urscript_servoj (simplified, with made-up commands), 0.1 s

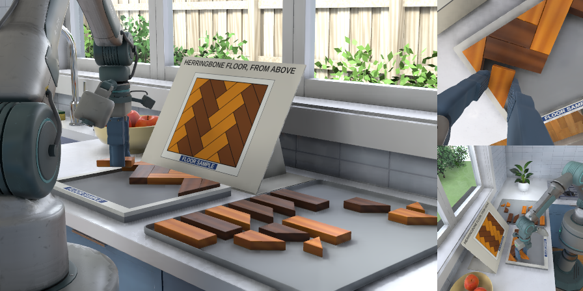R joints -57 40 87 0 54 -91, 368 514 54, -1 -1 -100, -53 -85 1, 38. Torso joints 196. Base. Camera -115 -853 379, 47 86 -20, 88 -48 -1
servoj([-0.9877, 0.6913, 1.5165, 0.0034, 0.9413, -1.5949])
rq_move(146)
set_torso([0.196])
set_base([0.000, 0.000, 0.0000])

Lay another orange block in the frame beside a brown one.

servoj([-0.9875, 0.6895, 1.5251, 0.0033, 0.9294, -1.5966])
rq_move(157)
